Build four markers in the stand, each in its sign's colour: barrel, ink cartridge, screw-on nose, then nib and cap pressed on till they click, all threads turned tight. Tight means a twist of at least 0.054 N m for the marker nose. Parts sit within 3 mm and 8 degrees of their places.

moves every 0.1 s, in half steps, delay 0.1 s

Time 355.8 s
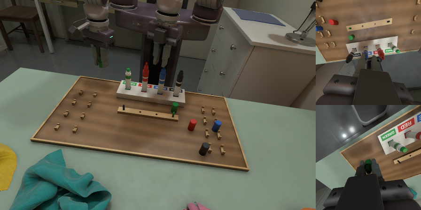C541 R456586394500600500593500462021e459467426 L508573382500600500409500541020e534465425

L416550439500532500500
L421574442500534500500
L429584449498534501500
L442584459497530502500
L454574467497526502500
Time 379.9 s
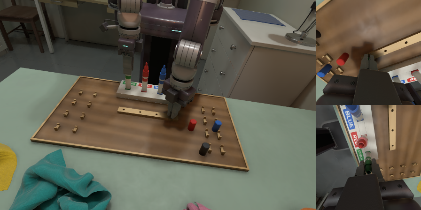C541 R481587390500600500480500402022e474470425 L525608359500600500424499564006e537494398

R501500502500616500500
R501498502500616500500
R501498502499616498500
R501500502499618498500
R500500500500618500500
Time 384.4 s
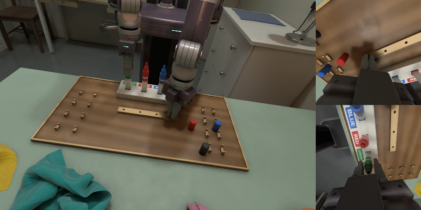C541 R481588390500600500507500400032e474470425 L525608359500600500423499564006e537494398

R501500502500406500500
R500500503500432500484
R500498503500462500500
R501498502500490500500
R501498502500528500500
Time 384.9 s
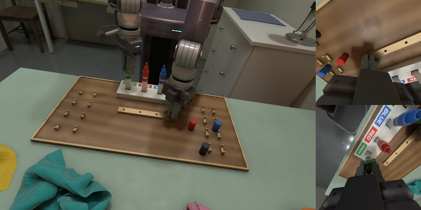C541 R481588390500600500566500425022e474470425 L525608359500600500424499564006e537494398

R500498503500562500500
R498498501499588498500
R501498502500602500490
R501498502500608500500
R501498502498608501500
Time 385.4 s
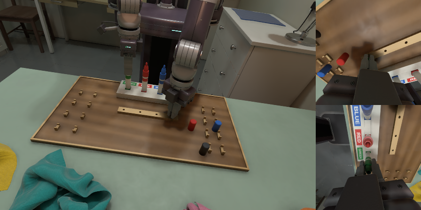C541 R481588390500600500500500400022e474470425 L525608359500600500423499564006e537494398

R501500502500608500500
R501500502500608500500
R498498501499608498500
R500498503497608500500
R501498502498610501500
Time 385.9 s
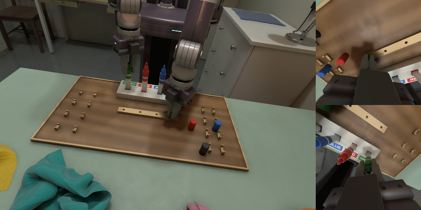C541 R481588390500600500414500449022e474470425 L525608359500600500424499564006e537494398

R501498502500610500500
R500498500499608498500
R500498500499608498500
R500498500500608500500
R501500502498608501500
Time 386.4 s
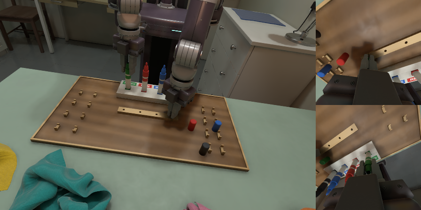C541 R481588390500600500413500549022e474470425 L525608359500600500424499564006e537494398

R501500502498608501500
R500498503497608500500
R498498501497610500500
R498498501500610500500
R500498500500608500500
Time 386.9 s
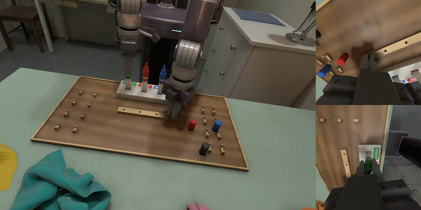C541 R481588390500600500498500600022e474470425 L525608359500600500423499564006e537494398

R501498502498606501500
R501498502498592501500
R500500503498576501500
R500500503500560500500
R500500503500546500500
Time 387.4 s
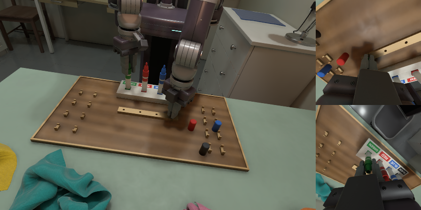C541 R482588390500600500573500568022e474470425 L525608359500600500423499564006e537494398

R500498503500532500500
R500498503500522500500
R500498503500512500500
hold
hold
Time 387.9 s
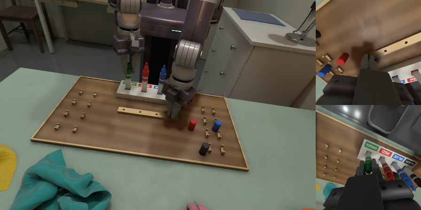C541 R481588390500600500587500550022e474470425 L525608359500600500423499564006e537494398

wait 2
R501498502500504500500
R501500502500510500500
R500500503500510500500
R500500503500510500500
R500500503500508500500
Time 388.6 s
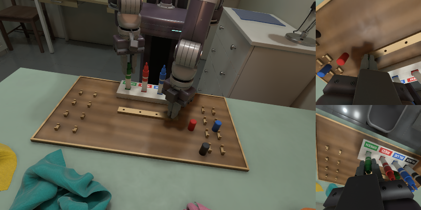C541 R481588390500600500589500545022e474470425 L525608359500600500424499564006e537494398

R500500503500506500500
R500498503500506500500
hold
hold
R500498500500502500514
hold
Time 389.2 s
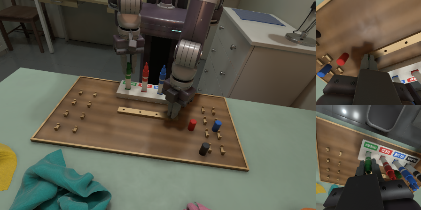C541 R481588390500600500591500542021e474470425 L525608359500600500423499564006e537494398

hold
hold
R500496503500498500509
R500478503500490500500
R501454502500480500500
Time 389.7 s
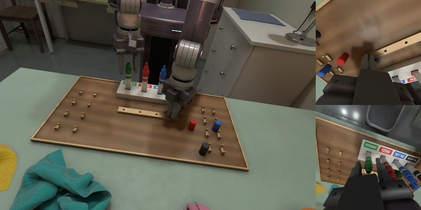C541 R481588390500600500591500542045e474470425 L525608359500600500424499564006e537494398

R501422502500466500500
R497400500500456500500 L501494502
R486396496500454500500 L501476502
R473406488500454500500 L495454504500498500500
R453434479501456502500 L481434515500496500500
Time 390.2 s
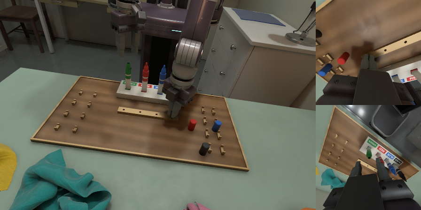C541 R480567389500600499572501569045e471459438 L526606359500600500424499564006e537492399

R431466468501458502500 L461424528500492500500
R415502460501454502500 L438428544502486499500
R406528455500450500500 L422436556502482499500
R403540454500450500500 L416440561501482502500
R405542457500450503500 L414442562501482502500
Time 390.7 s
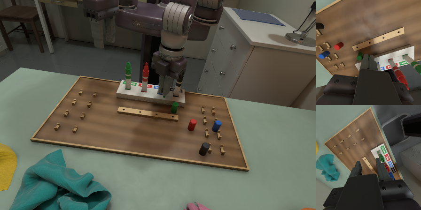C541 R461561380500600500536500593045e462459434 L513588367500600499417501556006e532478410

R418538463500456503500 L414444565503480500500
R432532469498464501500 L415444564503480500500
R454522477498474501500 L425450557501484502500
R472514487497484502500 L437460547501486502500
R488506494 L458472533501490502500
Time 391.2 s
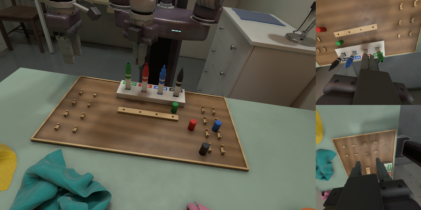C541 R441570370500600501500499600045e452468423 L490573383500600499409501541006e524470424

L476482521501494502500
L490490510
L498496504
hold
R501498502
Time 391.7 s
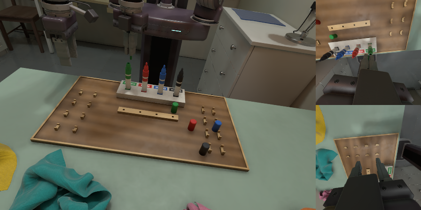C541 R439571369499600499497501600045e452469422 L483569387500600500407500536006e522468427

hold
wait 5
L492512506
L486524508
L489526506
L498524504
